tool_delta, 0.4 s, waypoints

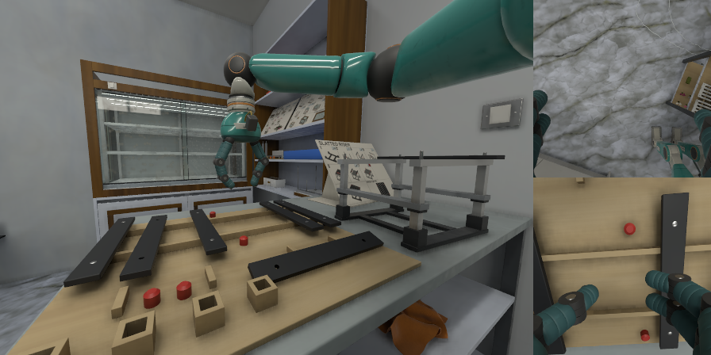R -56 49 423, 0 100 0, -90 0 -44, 42, tips 0 -30 145, 12 29 146, -12 29 147. L -614 -169 -143, -19 97 18, 70 0 71, 126, tips 0 75 145, 12 -74 147, -12 -74 147. Base. Head -46 6. Camera 185, 0 10 100, 100 0 0

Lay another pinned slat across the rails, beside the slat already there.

R477579550499500498501t500500500i500500500m500499500 L500500500500500500500 B500500500 E500501
